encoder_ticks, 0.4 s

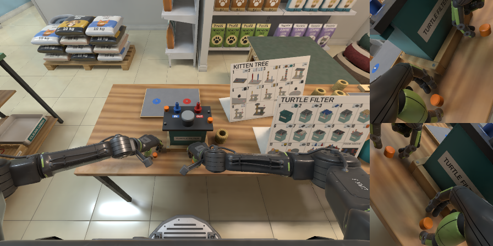R joints 48 33 -93 108 13 -61 71, 398 -42 22, 0 0 -100, 92 39 0, 35, tips 15 22 125, 24 71 125, 6 71 125, -10 40 66, -21 39 59. L joints 47 49 -85 104 31 -39 40, 431 139 23, -1 -1 -100, -82 58 0, 36, tips 15 -22 125, 24 -72 126, 6 -72 125, -10 -40 66, -21 -39 60. Torso joints 469. Base. Head 0 52. Camera 98 1 680, 61 0 -79, 0 -100 0
2598,2424,990,3278,2191,1353,2851,35,15,22,125,24,71,125,6,71,125,-10,40,66,-21,39,59,2581,2601,1079,3234,2402,1607,2500,36,15,-22,125,24,-72,126,6,-72,125,-10,-40,66,-21,-39,60,469,0,0,2048,2048,2640

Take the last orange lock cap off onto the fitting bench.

2668,2447,1016,3386,2276,1260,2841,35,15,22,125,24,72,125,6,71,125,-10,40,66,-21,39,59,2667,2653,1103,3354,2500,1509,2484,35,15,-21,125,24,-73,125,6,-72,126,-10,-40,66,-21,-39,59,469,0,0,2048,2048,2640
